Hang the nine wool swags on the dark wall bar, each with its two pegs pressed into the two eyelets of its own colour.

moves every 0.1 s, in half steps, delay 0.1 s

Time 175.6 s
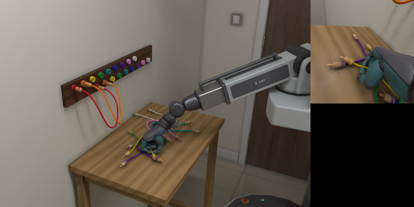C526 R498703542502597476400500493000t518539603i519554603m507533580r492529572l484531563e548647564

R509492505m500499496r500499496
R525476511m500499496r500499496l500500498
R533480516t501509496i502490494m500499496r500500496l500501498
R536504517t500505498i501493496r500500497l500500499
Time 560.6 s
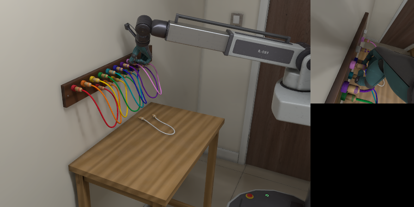C526 R476625614449586496552534578004t518531604i518564605m507536586r492531578l482532571e514579593

Rt500502500i501495499
Rt500503500i501495499
Rt500501500i500499500
Rt500504497i500495497m500500499r500499498l500500499
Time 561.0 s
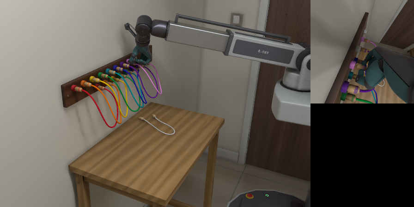C526 R476625614449586496552534578000t518533605i519560605m507536586r492531578l482532571e514579593

Rt501510494i502490493m500498496r500499496l501499497
Rt501513492i503486490l502499496
Ri503487492m500498496r500499496l502499496
Rt502515491i502487492m500498496r500499496l502499496
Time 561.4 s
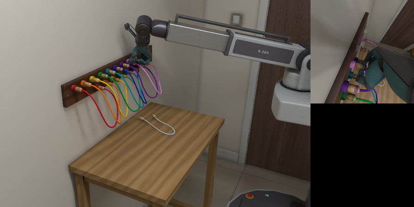C526 R476625614449586496552534578000t518533605i519557602m507534582r492530575l483531566e514579593

Ri503488494m500499496r500499496l501499496
Rm500499496r500499496l501499496
Rm500499496r500499496l501500497
Rt502519486i503485490m500499496r500499496
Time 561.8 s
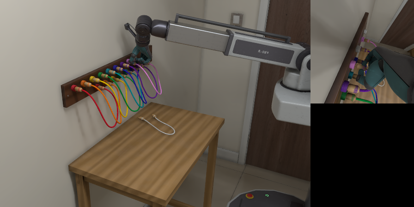C526 R476624614449586496552534578000t518534606i519557603m507533578r492529571l484530562e514579593

Rt504528477i506478481m500499496r500499496l500501499
R498498505t505531471i507475476m500500497r500499496l500501499
R496498506t505532469i507473474m500500497r500500496l500501498
R494498507t505533468m500500497
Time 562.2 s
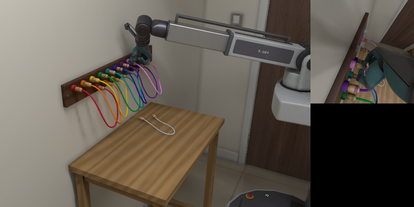C526 R476624614449586496552534578000t517535606i519557603m507532574r492528568l483531559e514579593

R493498508r500500497l500500498
R489498509m500501498r500500497
R487500510
R484500509
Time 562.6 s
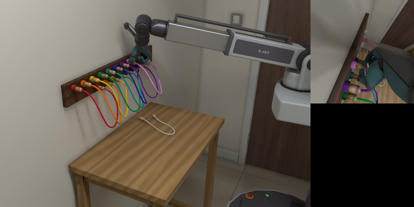C526 R475624615449586496552534578000t515536605i519558603m507532571r492528565l483531557e513578593

R483500510
R481502511
hold
R486502508t511530473i508471472
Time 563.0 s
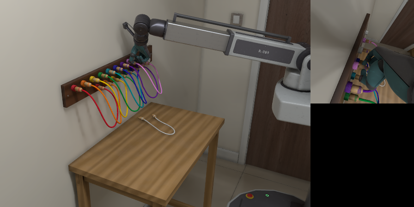C526 R474624615449586497552534578000t511537604i519559603m507533570r492528564l483531556e511578594

hold
hold
hold
R497504503
R503504501
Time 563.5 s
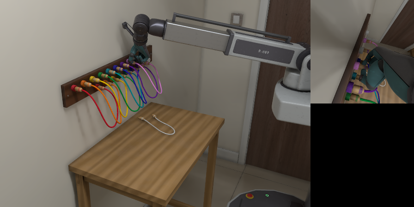C526 R473623615449586497552534578000t512538604i519559603m507533570r492528564l483531556e511578594

R504504500
hold
hold
R499502503t505518487i503482488
Rt499500500i500499500r500500501
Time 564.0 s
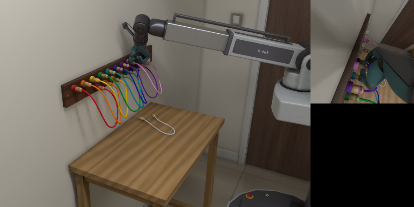C526 R473624615449586496552534578000t513538605i519559603m507533570r492528564l483531556e512578594

Rt500499500i500501500r500500501
R503500501r500500499
R520494491t501500499i500501500r500500499
R545490482t500499499i500501500
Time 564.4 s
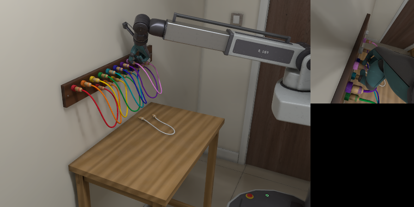C526 R474623615449586496552534578000t513536606i519561604m507533570r492528565l483531557e513577593

R571498473503500497500t500495499i499504501m500500501r500500501l500500501
R586514468506502495500t501491499i498508501m500501508r499501506l500500502
R591538468508504494500t503492500m500502509l500500508
R591558473507504492500t503495500i499504501m500502509r499502509l500500510
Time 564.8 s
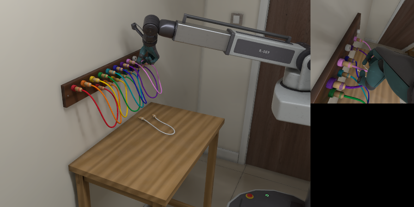C526 R487624610450587499553532579003t513531604i518565604m507533573r492528567l483531557e524579588

R586572477509504490500t503498500m499502505r500501504
R581580479509504490500r500501503l500501504
R574588480509506490500m500501503r500501503l500501503
R571592482510506489500m500501503
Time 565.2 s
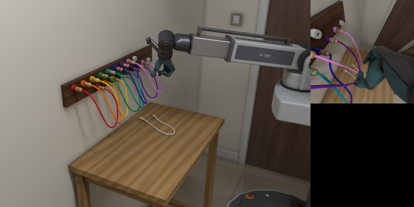C526 R505638604455589506557524579011t517526604i517569605m506535581r492530575l483531566e539592580

R566596486510504489500l500501502
R560598488510504489500m500501502l500501502
R553600492509506490500m500500502l500501502
R548604494509506490500m500500502l500501502
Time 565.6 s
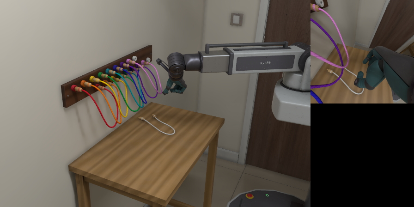C526 R520658601462591514561513578012t517526604i517569605m506536584r492531578l482532569e549610574

R540606497507504490500
R531602501507504490500m500500501
R518594505505504491500
R504584509504502494500
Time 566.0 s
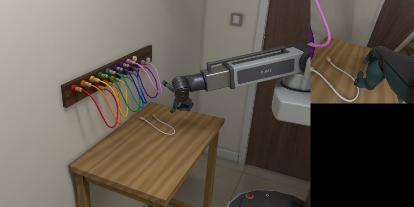C526 R528680600468592521564504577012t517526604i517569605m506536586r492531578l482532570e554630571

R489566514502500495500
R481548515
R483526512499502498500
hold
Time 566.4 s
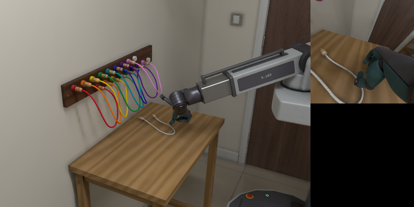C526 R527695602472593524565500576012t517526604i517569605m506536586r492531578l482532570e550643572

hold
hold
hold
R482518508t500502500i500498500
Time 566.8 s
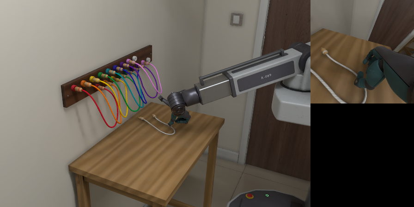C526 R527696603472593524565500576012t517526604i517569605m506536586r492531578l482532570e549644572

R464536514501500502500t500503499i500497499
R468538512t501511496i502489495m500499497r500499497l501499498
R487530506t500502500i500498500m500500501r499500500l500500501
R498516501t501506498i501493497m500500499r500500498l500500499
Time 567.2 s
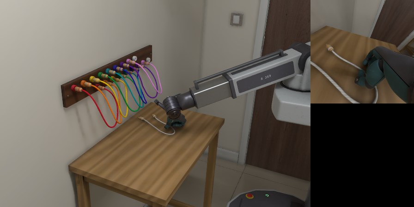C526 R521703604472593525566500575001t518533602i519562603m506535585r491531577l482532569e544650573

Rt500496502i499504502m500501502r500501501l500501502
Ri499505502
Rt499494503i499506503
R499502503t499495503i499505503
